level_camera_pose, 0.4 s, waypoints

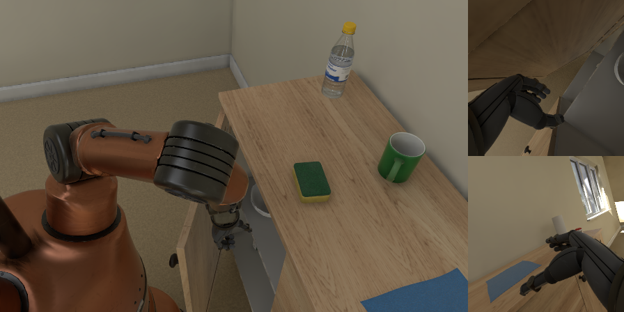R 80 579 118, 84 19 51, 54 -33 -78, 81, tips 13 -10 103, 18 89 104, 3 90 105, -11 90 102. L 39 854 511, 66 73 15, 74 -68 5, 45, tips 13 -11 104, 17 -68 105, 4 -68 105, -10 -68 102. Camera 1548, 2 74 67, 100 -3 0
R520645280584519551554467422081t500500500i500500500m500500500r500500500 L510713378566573515574432505045t500500500i500500500m500500500r500500500

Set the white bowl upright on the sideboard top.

L515734410566562542573434482058t500507500i500493500m500493500r500493500
